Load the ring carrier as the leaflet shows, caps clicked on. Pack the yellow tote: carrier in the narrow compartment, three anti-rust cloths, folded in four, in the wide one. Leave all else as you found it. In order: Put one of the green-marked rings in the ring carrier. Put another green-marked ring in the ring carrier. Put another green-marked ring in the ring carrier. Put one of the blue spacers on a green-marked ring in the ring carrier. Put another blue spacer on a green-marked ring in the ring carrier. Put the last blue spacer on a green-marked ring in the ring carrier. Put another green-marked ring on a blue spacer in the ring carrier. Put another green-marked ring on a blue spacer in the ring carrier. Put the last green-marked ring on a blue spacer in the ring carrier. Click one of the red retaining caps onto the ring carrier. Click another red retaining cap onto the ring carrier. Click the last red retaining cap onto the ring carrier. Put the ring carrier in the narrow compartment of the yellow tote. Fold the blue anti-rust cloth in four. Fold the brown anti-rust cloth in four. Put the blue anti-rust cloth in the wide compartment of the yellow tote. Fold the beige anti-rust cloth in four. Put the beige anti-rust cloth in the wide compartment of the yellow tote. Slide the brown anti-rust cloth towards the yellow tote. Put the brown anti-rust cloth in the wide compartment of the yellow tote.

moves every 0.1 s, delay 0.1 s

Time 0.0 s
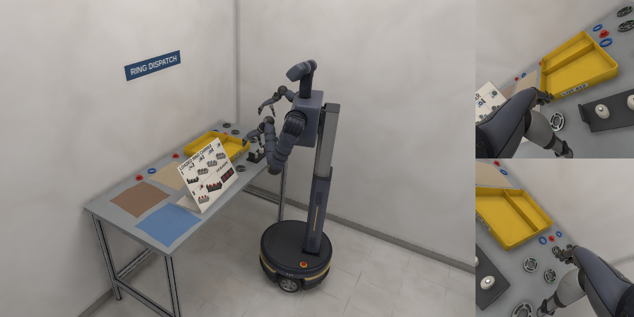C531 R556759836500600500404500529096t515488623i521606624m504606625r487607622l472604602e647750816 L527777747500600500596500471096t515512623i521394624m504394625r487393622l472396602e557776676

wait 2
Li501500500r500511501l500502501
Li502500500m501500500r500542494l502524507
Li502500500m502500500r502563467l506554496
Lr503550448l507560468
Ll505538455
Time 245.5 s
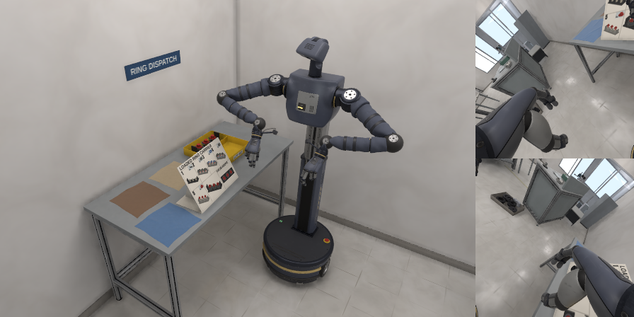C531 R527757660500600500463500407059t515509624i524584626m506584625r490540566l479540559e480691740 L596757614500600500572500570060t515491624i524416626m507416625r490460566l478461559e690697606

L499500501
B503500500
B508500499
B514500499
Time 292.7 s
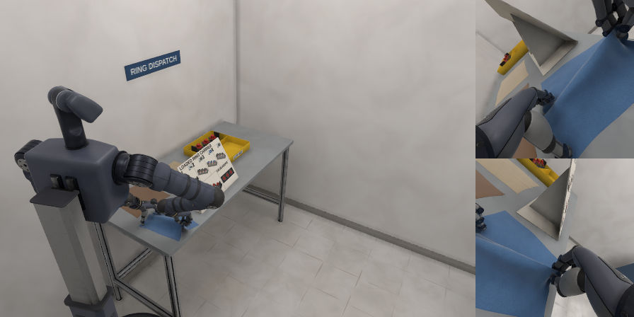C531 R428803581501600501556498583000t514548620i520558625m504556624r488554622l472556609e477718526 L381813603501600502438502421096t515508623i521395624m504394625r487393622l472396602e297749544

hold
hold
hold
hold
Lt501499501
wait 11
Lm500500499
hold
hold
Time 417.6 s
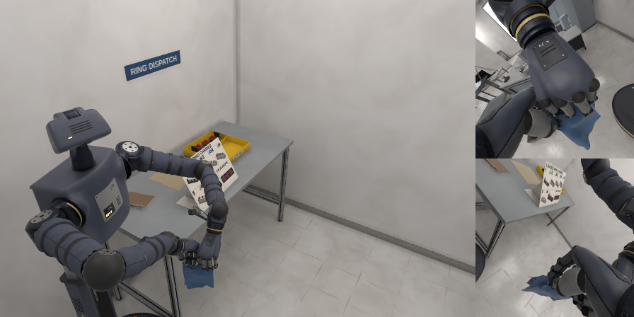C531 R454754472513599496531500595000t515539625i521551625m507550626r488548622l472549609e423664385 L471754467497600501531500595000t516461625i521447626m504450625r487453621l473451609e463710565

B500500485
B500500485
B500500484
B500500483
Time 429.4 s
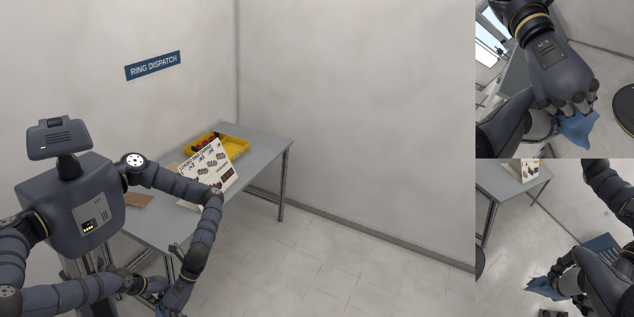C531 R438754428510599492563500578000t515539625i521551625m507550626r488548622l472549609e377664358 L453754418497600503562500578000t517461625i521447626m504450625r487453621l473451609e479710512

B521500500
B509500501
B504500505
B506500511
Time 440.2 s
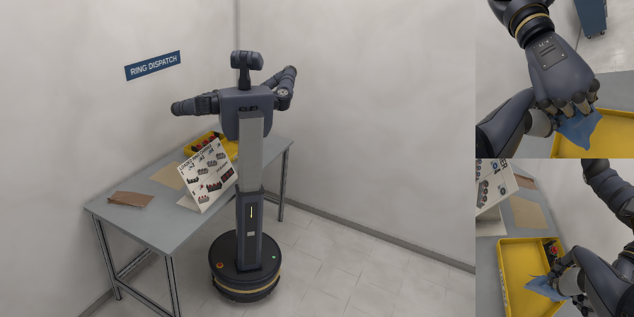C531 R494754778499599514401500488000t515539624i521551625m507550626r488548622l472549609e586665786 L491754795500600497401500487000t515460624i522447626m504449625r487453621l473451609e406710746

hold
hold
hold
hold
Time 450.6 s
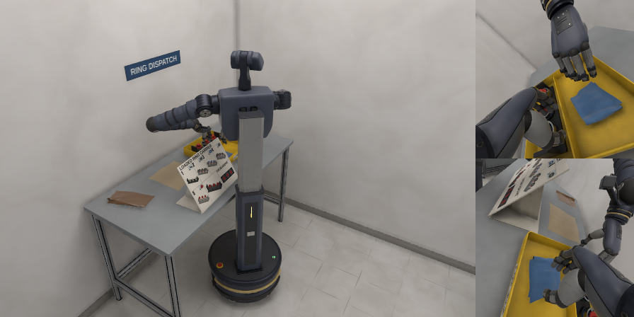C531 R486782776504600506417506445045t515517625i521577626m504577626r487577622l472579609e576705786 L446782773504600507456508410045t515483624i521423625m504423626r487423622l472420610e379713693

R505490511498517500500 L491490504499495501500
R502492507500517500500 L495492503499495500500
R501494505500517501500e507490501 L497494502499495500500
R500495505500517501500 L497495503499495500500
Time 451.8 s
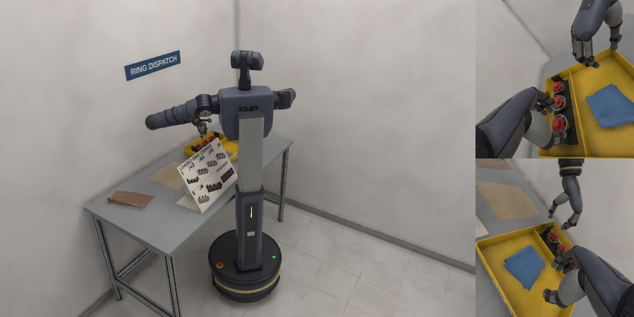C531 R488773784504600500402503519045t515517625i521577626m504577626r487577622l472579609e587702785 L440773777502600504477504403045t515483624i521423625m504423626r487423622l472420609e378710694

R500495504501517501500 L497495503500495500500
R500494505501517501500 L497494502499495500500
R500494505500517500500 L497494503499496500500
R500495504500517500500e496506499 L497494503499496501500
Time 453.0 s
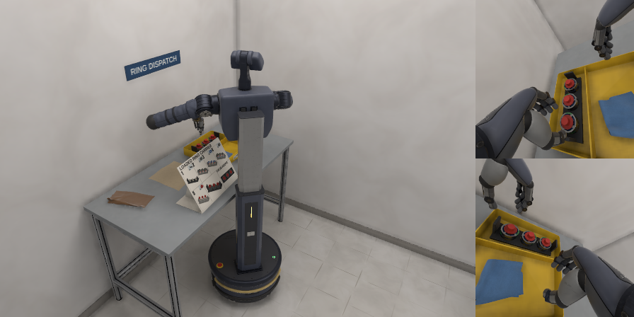C531 R488766790500600499444501583045t515517625i521577626m504577626r487577622l472579609e582712782 L436766780501600501498501400045t515483624i521423625m504423626r487423622l472420609e379711697

R500495504501516500500 L498495502500495501500
R501496503501513500500e490501501 L498495502500496500500
R500497502500510500500e491499502 L498497501500497500500
R500497502500508500500 L499498501500498500500
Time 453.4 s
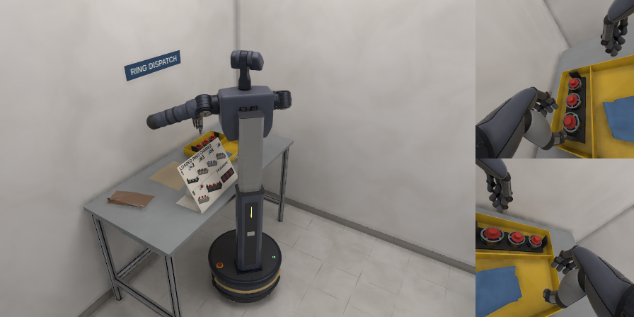C531 R487764792500600500463500593045t515517625i521577626m504577626r487577622l472579609e577714782 L435764782500600501505501400045t515483624i521423625m504423626r487423622l472420609e379711699

R500498501500505500500 L500499501
hold
L500499500
R500500500
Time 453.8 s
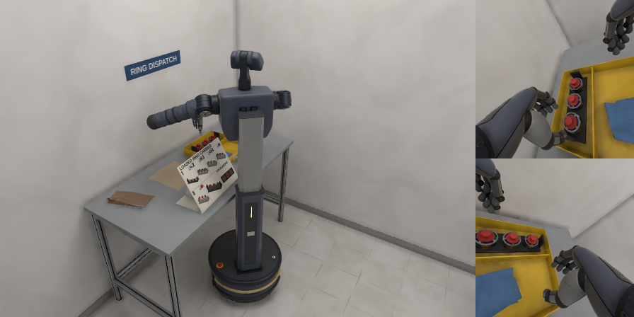C531 R487764792500600500469500595045t515517625i521577626m504577626r487577622l472579609e576715783 L435764782500600501506501400045t515483624i521423625m504423626r487423622l472420609e379711699

hold
hold
B500500506
B500500516
B500500528
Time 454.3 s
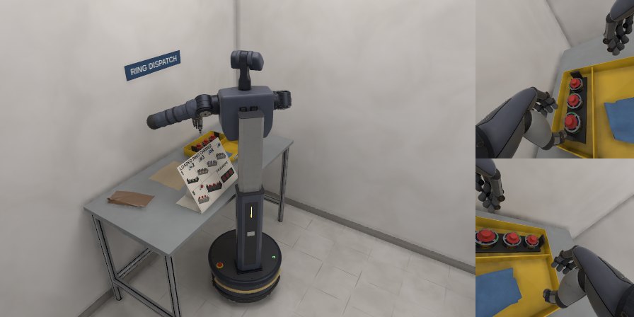C531 R487764792500600500468500595045t515517625i521577626m504577626r487577622l472579609e575715783 L435764781500600501507501400045t515483624i521423625m504423626r487423622l472420609e379711699

L499500499 B500500538
R498500499 L498500499500499500500 B500500548
B500500557
L499500499 B500500565
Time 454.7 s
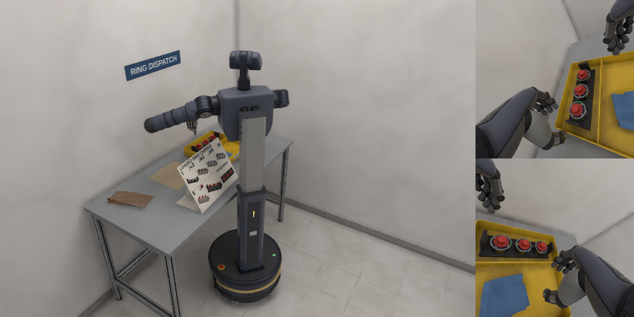C531 R475764789500600500458500591045t515517625i521577626m504577626r487577622l472579609e564715789 L424764772500600500518500402045t515483624i521423625m504423626r487423622l472420609e378711684

B500500571
R500499499 B500500576
B500500579
L500500499 B500500580
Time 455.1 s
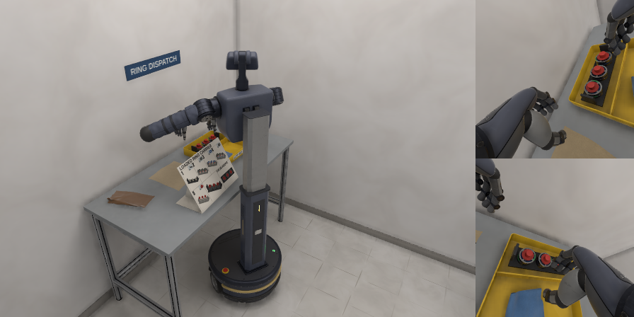C531 R453764778500600500440500580045t515517625i521577626m504577626r487577622l472579609e540715797 L406764752500600500538500408045t515483624i521423625m504423626r487423622l472420609e380711656

B500500579
R500500500 B500500577
B500500574
B500500569
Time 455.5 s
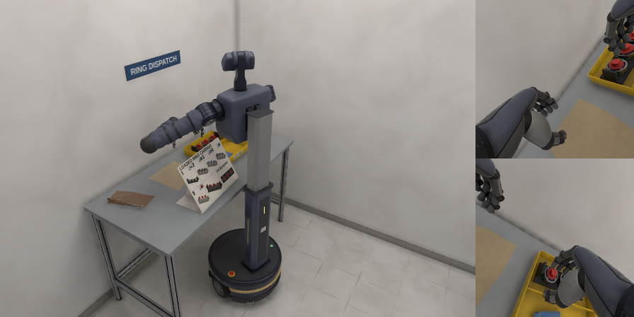C531 R431764761500600500423500564045t515517625i521577626m504577626r487577622l472579609e511715800 L392764724500600501559500419045t515483624i521423625m504423626r487423622l472420609e389711625

B500500562
B500500554
R501500501 L501500501 B500500544
B500500534
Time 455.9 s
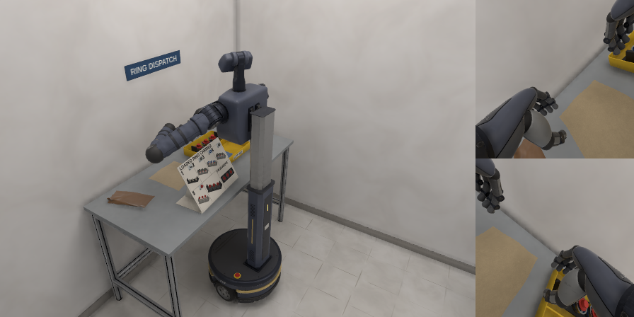C531 R417764744500600500412500548045t515517625i521577626m504577626r487577622l472579609e489715797 L386764700500600501573501432045t515483624i521423625m504423626r487423622l472420609e402711602

L501500502 B500500523
R501500501 B500500512
R501500502 L500499502
hold
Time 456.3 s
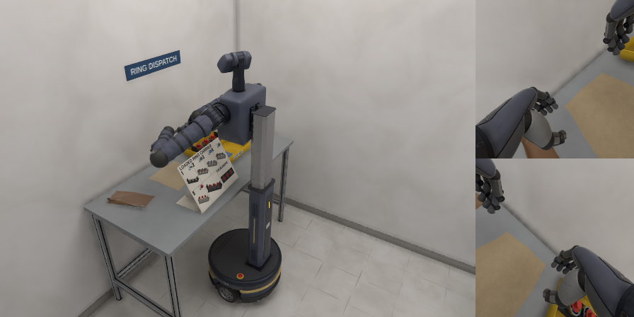C531 R413764737500600500409500542045t515517625i521577626m504577626r487577622l472579609e480715795 L385764691500600501578500437045t515483624i521423625m504423626r487423622l472420609e408711594

hold
hold
hold
hold
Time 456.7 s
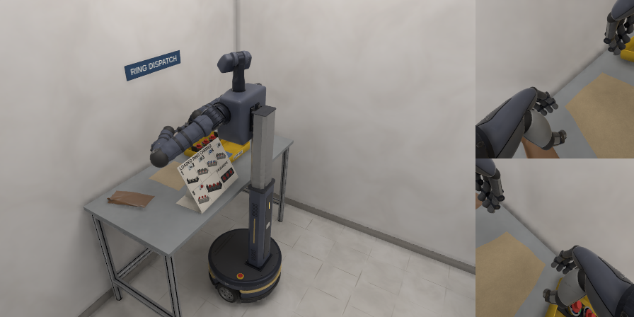C531 R413764737500600500409500542045t515517625i521577626m504577626r487577622l472579609e480715795 L385764692500600500578500437045t515483624i521423625m504423626r487423622l472420609e408711595

Le495490500
Le492484501
Le491481501
Le491480502
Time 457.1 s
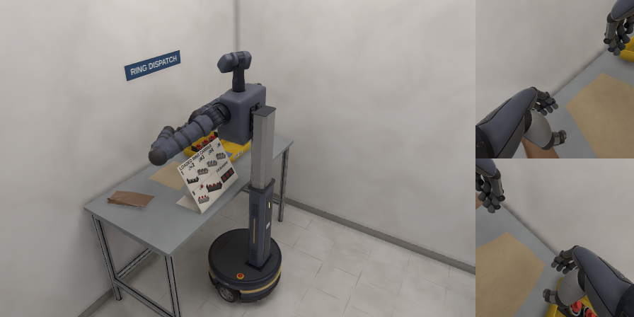C531 R413764737500600500409500542045t515517625i521577626m504577626r487577622l472579609e480715795 L385764692500600500578501437045t515483624i521423625m504423626r487423622l472420609e406708595

Le492482503
Le493483503
Le493483503
Le493483504
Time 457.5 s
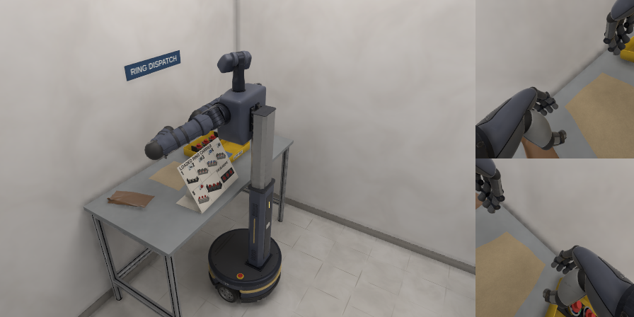C531 R413764737500600500409500542045t515517625i521577626m504577626r487577622l472579609e480715795 L385764692500600500578501437045t515483624i521423625m504423626r487423622l472420609e402700596

Le493483506
Le494484505
Le494483505
Le495486505
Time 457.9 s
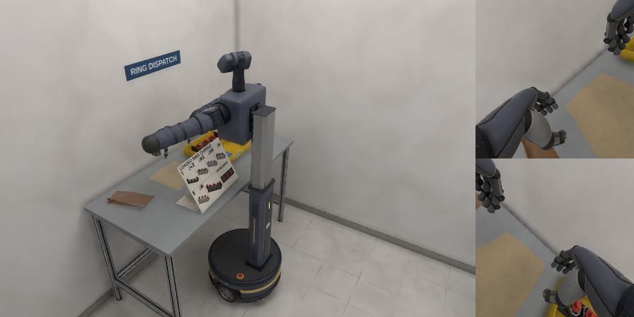C531 R413764737500600500409500542045t515517625i521577626m504577626r487577622l472579609e480715795 L385764692500600501578501437045t515483624i521423625m504423626r487423622l472420609e400693598

hold
hold
hold
R500504500 L500504500
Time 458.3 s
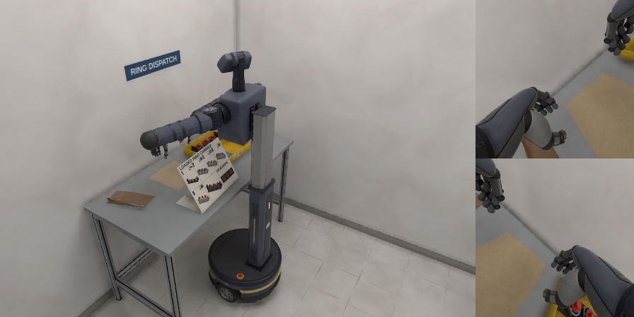C531 R413764737500600500409500542045t515517625i521577626m504577626r487577622l472579609e480715795 L385764692500600501578501437045t515483624i521423625m504423626r487423622l472420609e398689599

R500508501 L500509500
R500515502 L500515501
R500522502 L500521502
R500530502500501500500 L500529503e496511511
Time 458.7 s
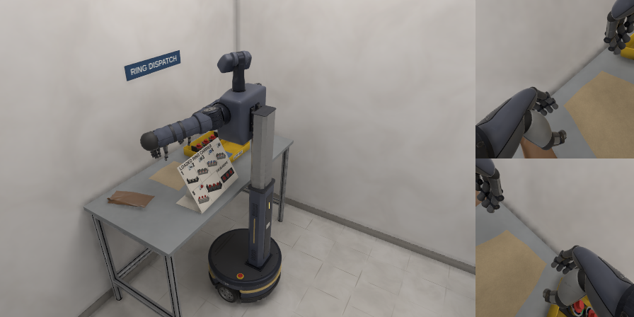C531 R413769738500600500409500542045t515517625i521577626m504577626r487577622l472579609e481716795 L385768692500600500578500437045t515483624i521423625m504423626r487423622l472420609e398691600

R500535503 L500535503500499500500
R500539503e506514495 L500539503
R499540503e505514494 L499542502
R499540503e505515492 L499541502
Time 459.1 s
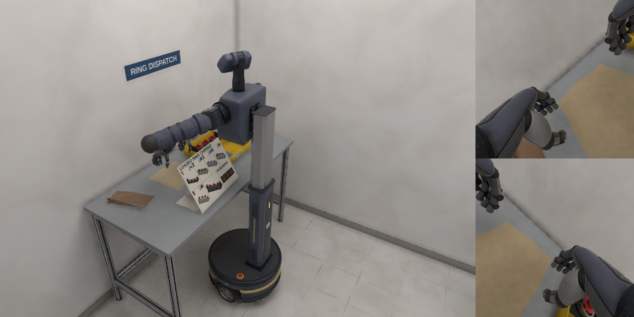C531 R413784739501600500409501542045t515516625i521577626m504577626r487577622l472579609e484722793 L385784693500600500578500438045t515483624i521423625m504423626r487423622l472420609e397697605

R500539503500501501500e505516491 L500539502500499500500
R500535502e504514491 L500535502
R500531502 L500531502
R500526502 L500525502
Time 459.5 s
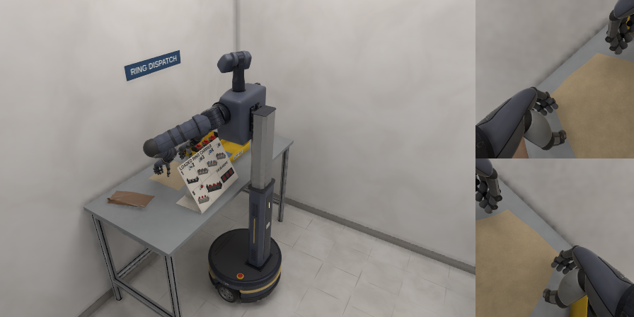C531 R412800740500600500410500543045t515516625i521577626m504577626r487577622l472579609e486729789 L385800694500600500579500439045t515483624i521423625m504423626r487423622l472420609e396706611

R500521501 L500521501
R500516500 L500517500
R500513500 L500513500
R501510500 L500510500
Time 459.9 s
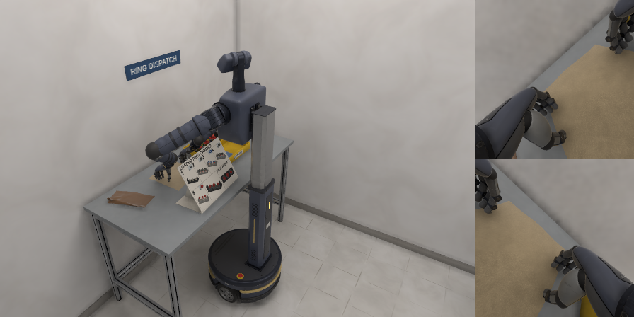C531 R412809740500600500410500543045t515516625i521577626m504577626r487577622l472579609e487733786 L385809694500600500579500439045t515483624i521423625m504423626r487423622l472420609e398712614

R500508500 L500507500e499502505
R500506500 L500506500e499501504
L500503500
R501501500
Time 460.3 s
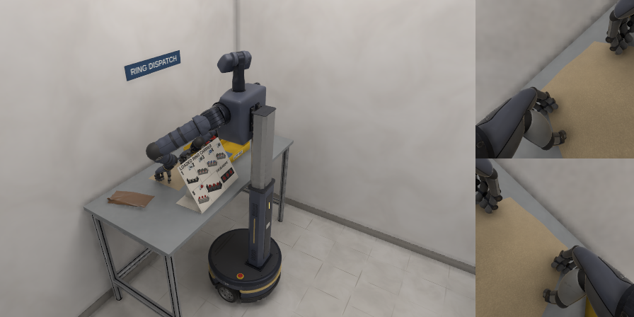C531 R412812740500600500410500543045t515516625i521577626m504577626r487577622l472579609e487734785 L384812694500600500579500439045t515483624i521423625m504423626r487423622l472420609e398714616

L500500500
hold
hold
R500501501
R500502500 L501502500
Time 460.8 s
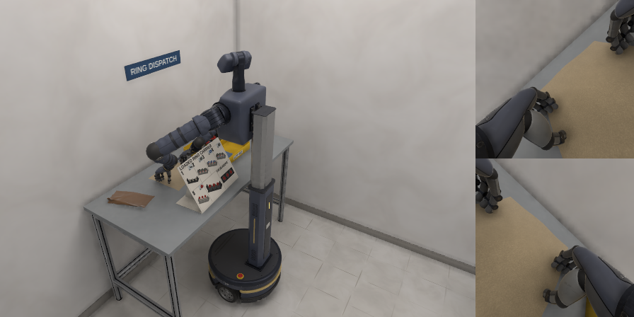C531 R412812740500600500410500543045t515516625i521577626m504577626r487577622l472579609e487734785 L384812694500600500579500439045t515483624i521423625m504423626r487423622l472420609e398714616

R500502500 L501503500
R500502500 L500503500
R500503500m500501500 L500503500
hold
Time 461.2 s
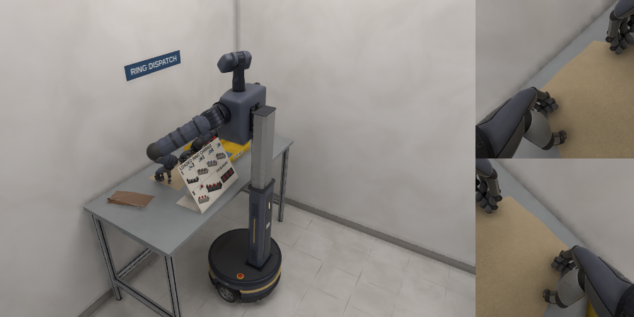C531 R412813740499600500410500543045t515516624i521577626m504577625r487577622l472579609e487735784 L384813695500600500579500439045t515483624i521423625m504424625r487423622l472420609e398715616

R500504500m500501500 L500504499m500499500
hold
Rm500501500 Li500499500m501498500
Rt501500500
Ri500501500m500501500
hold
Lt501501501m500499501
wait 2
Rt501505500i500495499m500496500r500495500l500494500 Lt500495500i500505500m499504500r500506500l500504500
Ri500495500 L500504500m499505500
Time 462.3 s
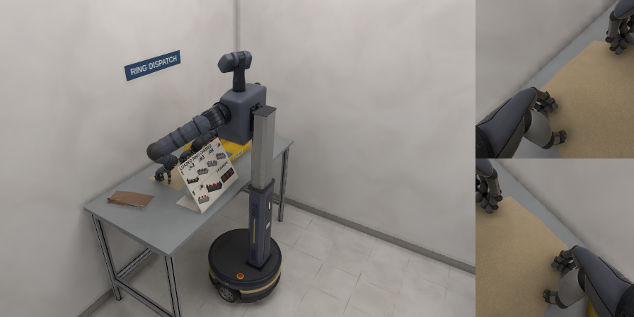C531 R412813740499600500410500543046t514516624i521577626m504577625r487577622l472579609e487735784 L384813694500600500579500439045t515483625i521423625m504423625r487423622l472420609e398715616

Ri500495500m500496500r500495500l500495500 Lt500494500i500505500r500506500l500504500
Rt500504500i500496500m500496500r500495500l500495500 Li500505500m500505500r500506500l501504500
Rt500504500i500495500m500496500r500495500l500495500 Lt501494499i500505500m500505500r500506500l501504500
Rt500504500i500495500m500496500r500495500l500495500 Lt501493499i500505500m500505500r500506500l500504500
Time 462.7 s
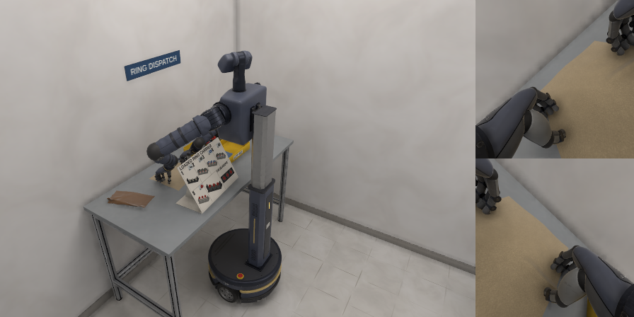C531 R413813740500600500410500543037t515519624i521571625m504572625r487570622l472571609e487735784 L385813694500600500579500439037t514481625i521429625m504429625r487432622l472426609e398715616

Rt501505500i500495500m500496500r500495500l500495500 L499503499i500505500m500505500r500506500l500504500
R500505501t501505500i500495500m500496500r500495500l500495500 L500503499t500496500i500505500m500505500r500506500l500504500
R500504501t501505500i500495500m500496500r500495500l500495500 L500504499t500497500i500505500m500505500r500506500l500505500
Rt501505500i500495500m500496500r500495500l501495500 Lt500496500i500505500m500505500r500506500l500505500
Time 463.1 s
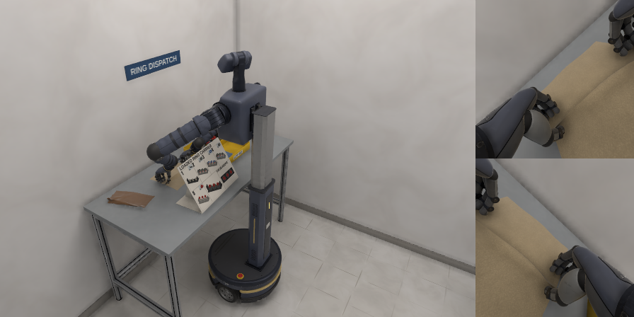C531 R412813740500600499410500543028t514522624i521565625m504567625r487564622l472565609e487735784 L385813695500600501579501439024t515475624i521435625m504436625r487439622l472431610e398715616

R500504501t500506500i500495500m500496500r500495500l501495500 Lt500496500i500505500m500505500r500506500l500506500
Rt500506500i500495500m500496500r500495500l500495500 L499505499499500500500t500495500i500505500m500505500r500506500l500506500
Rt500506500i500494500m500496500r500495500l500495500 Lt500495500i500505500m500505500r500506499l500506500
Rt500506500i500494500m500496500r500495500l500495500 Lt500494500i500505500m500505500r500506499l500506500
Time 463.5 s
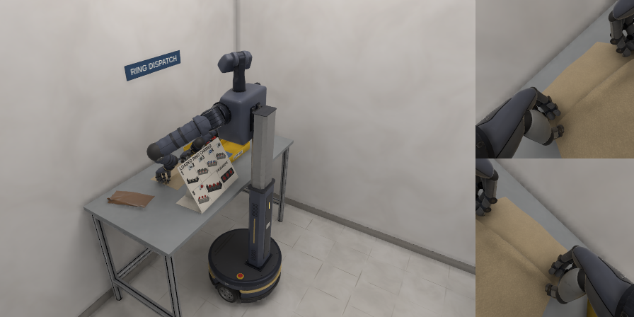C531 R412813740500600499410500543017t514528624i521559626m504562625r487557622l472559609e487735784 L385813695500600500579500438016t515472625i521441625m504442625r487447622l472438610e398715616

Rt501506500i500494500m500496501r500495500l500495500 L499504499t500493500i500505500m500505500r500505500l500506500
R500505501t501506500i500494500m500496501r500494500l500495500 Lt501492500i500505500m500505500l500506500
Rt500506500i500494499m500495500r500494500l500495500 Lt501492499i500506500m500505500r500502500l500506500
Rt500506500i500494499m500494500l500496500 Lt501490499i500506499m500505500l501506500
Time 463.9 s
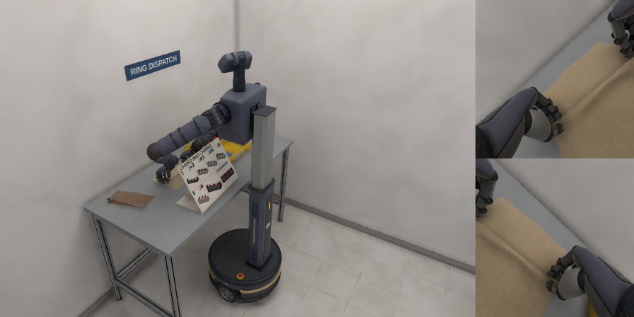C531 R412813740499600500410499543005t515534625i522552626m504556626r487551622l472552609e487735784 L385813694500600500579500438007t514469625i521447626m504448625r487452622l472446610e398715616

Rt500507500m500495500 Lt501490499i500506499m500505500
R500504502t501502500m500494500 Lt500492499
Rt501502499i499497499m500494499 Lt501482494i499508497m501505497
Rt502518494i498491496m500495497 Lt503468487i498514493m501509495
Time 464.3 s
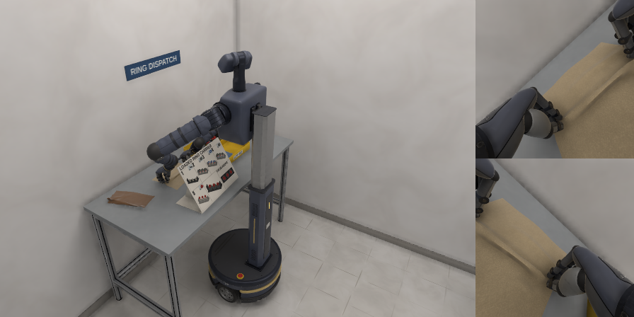C531 R412813740499600500410500543000t515535626i522549625m504551626r487547622l472549609e487735784 L385813695500600500579500438000t515466626i521452625m503451626r487453622l473451610e398715616

Rt503532487i498485493m501494495 Lt505459480i497519490m502512494
Rt505541480i497480489m501492494 L499504499
Lt504461480m503509495
hold
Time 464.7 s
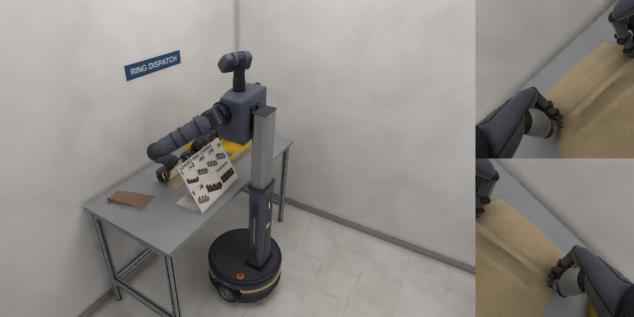C531 R413813740499600500410500543000t514538625i521550625m504551625r487547622l472549609e487735784 L385813695500600500579500438000t516464625i522451625m502454625r487453622l473451610e398715616

Ri497478489
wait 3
R500503502 L499503499
R500500501 L499501499
R499498501 L498499499
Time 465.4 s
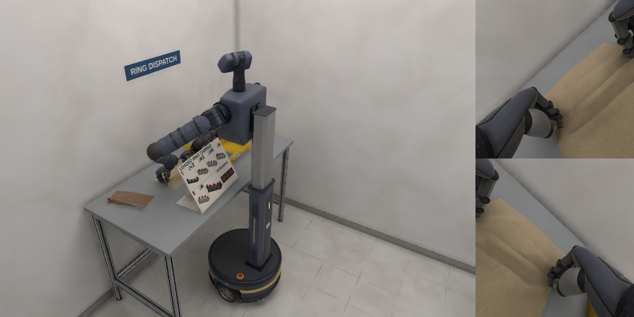C531 R413813740499600499410500543000t514539625i522550626m504550625r487547622l472549609e487735784 L385813695500600500579500438000t516463625i522451625m503454625r487453622l473451610e398715616

R499496501 L498496499
R500493501t506536481 L499493499
R501491501 L500491499
R501491501 L500491499
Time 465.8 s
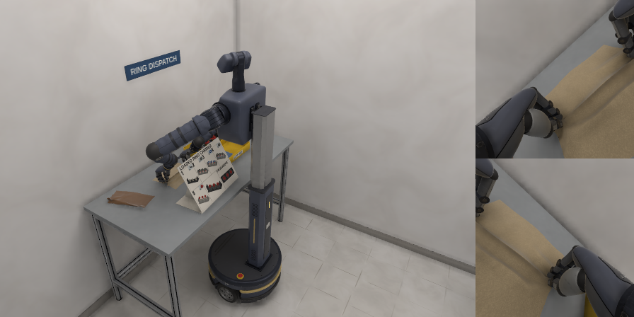C531 R412810740500600500410500543000t514539625i522550626m504550625r487547622l472549609e487734785 L385810694500600500579500438000t515462625i522451625m503454625r487453622l473451610e398714615

R500492500 L500492500
R499494500 L499494500
R500496500 L499496500
R500498501
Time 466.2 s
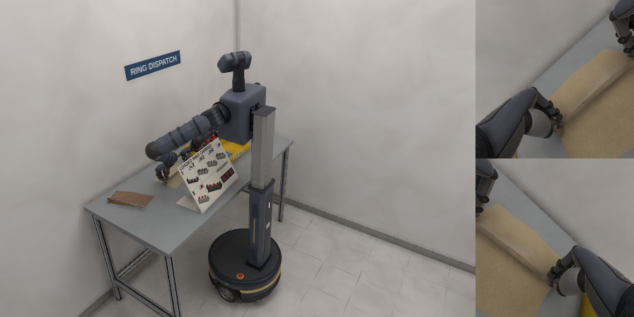C531 R412807740500600500410500543000t514539625i522550626m504550625r487547622l472549609e487733786 L384807694500600500579500439000t515462625i522451625m503454625r487453622l473451610e397712614

R500499501
hold
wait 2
R501498500 L500498499
R501496499 L501495499
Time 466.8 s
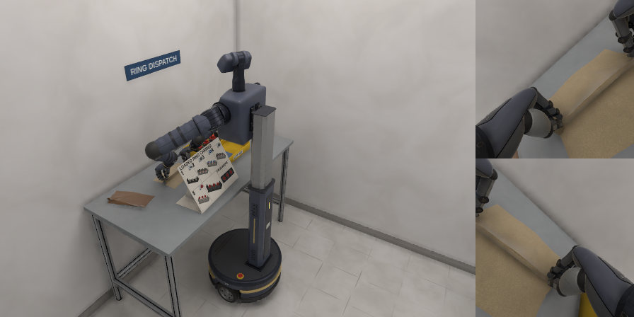C531 R412807740500600500410500543000t514539625i522550626m504550625r487547622l472549609e487733786 L384807694500600500579500439000t515462625i522451625m503454625r487453622l473451610e397712614

R501492499 L501491499500501500500
R502488499500499499500 L501488499
R503484499e497492506 L502485499500501500500
R503482498e497491507 L503482499500502500500
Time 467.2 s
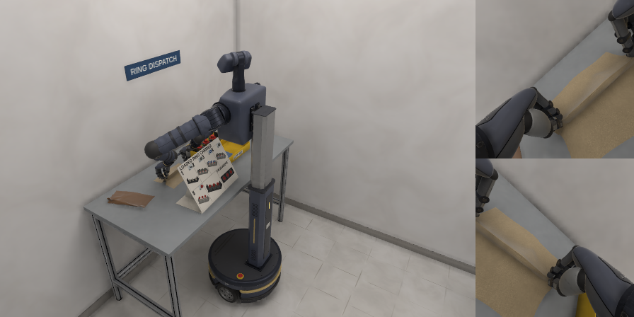C531 R413804740500600500410500543000t514539625i522550626m504550625r487547622l472549609e487732787 L385804694500600500578500438000t515462625i522451625m503454625r487453622l473451610e397710612

R505481497500499500500 L505481497
R507481495 L507480496500502499500e499486492
R510482493500499499500 L510482494499502499500
R512483492500499498500 L511483493499501499500
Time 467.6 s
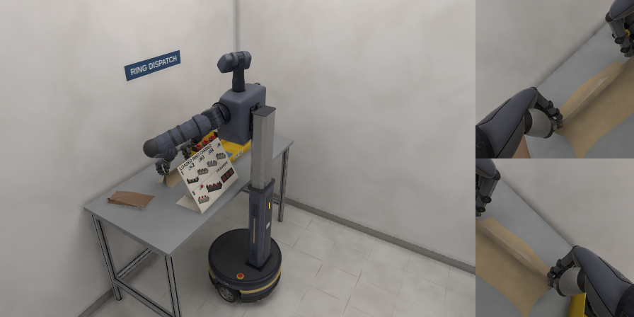C531 R415796739500600500409500542000t514539625i522550626m504550625r487547622l472549609e487729790 L387796693500600500577500436000t515462625i522451625m503454625r487453622l473451610e397705609

R513484491 L513484492499501499500
R514485491499500498500 L513484492499501498500
R515486490 L514486491499501498500
R515487491499500498500 L514487491499502499500
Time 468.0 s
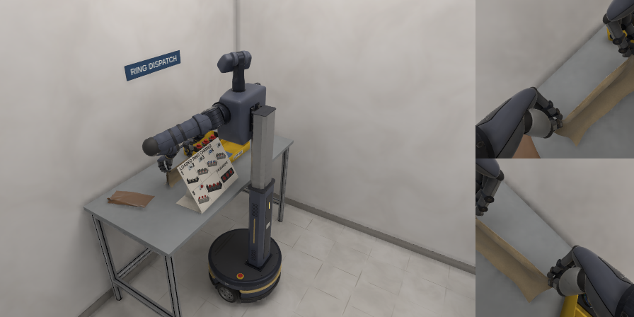C531 R420789735503600499409503541000t514539625i522550626m504550625r487547622l472549609e487728791 L392788690502600499576497435000t515462625i522451625m503454625r487453622l473451610e398701604

R513489492e498497502 L512488493499501499500
R510491494 L509490494499501499500
R506493495500500499500 L506494496499501499500
R504496497 L504497498
